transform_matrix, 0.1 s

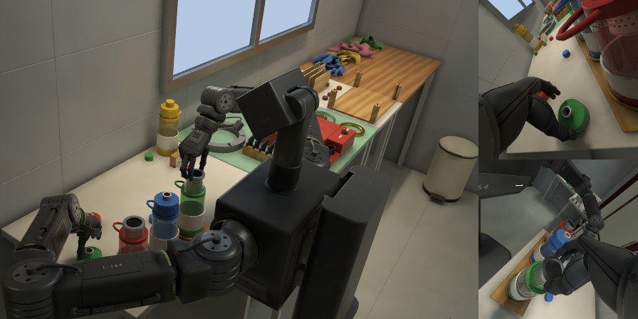R 345 -121 1012, -2 1 -100, 0 100 1, 43, tips 13 10 104, 20 67 105, 5 66 105, -8 35 47, -18 35 42. L 473 138 861, 0 0 -100, -34 94 0, 69, tips 13 2 104, 20 -80 106, 5 -80 105, -8 -34 56, -18 -33 50. Base. Camera -254 817 1736, 39 -77 -51, -85 -52 13
right matrix: -1.000 0.004 -0.020 0.345 0.004 1.000 0.013 -0.121 0.021 0.013 -1.000 1.012; gripper: 0.043; thumb: 0.013 0.010 0.104; index: 0.020 0.067 0.105; middle: 0.005 0.066 0.105; ring: -0.008 0.035 0.047; little: -0.018 0.035 0.042
left matrix: -0.942 -0.335 -0.002 0.473 -0.335 0.942 0.001 0.138 0.002 0.002 -1.000 0.861; gripper: 0.069; thumb: 0.013 0.002 0.104; index: 0.020 -0.080 0.106; middle: 0.005 -0.080 0.105; ring: -0.008 -0.034 0.056; little: -0.018 -0.033 0.050
base: 0.000 0.000 0.000

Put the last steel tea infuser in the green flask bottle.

right matrix: -1.000 0.005 -0.018 0.346 0.004 1.000 0.014 -0.121 0.018 0.014 -1.000 0.994; gripper: 0.029; thumb: 0.014 0.027 0.102; index: 0.019 0.057 0.104; middle: 0.005 0.058 0.103; ring: -0.008 0.035 0.048
left matrix: -0.942 -0.335 -0.002 0.473 -0.335 0.942 0.001 0.138 0.002 0.002 -1.000 0.860; thumb: 0.013 0.001 0.105; little: -0.018 -0.033 0.049
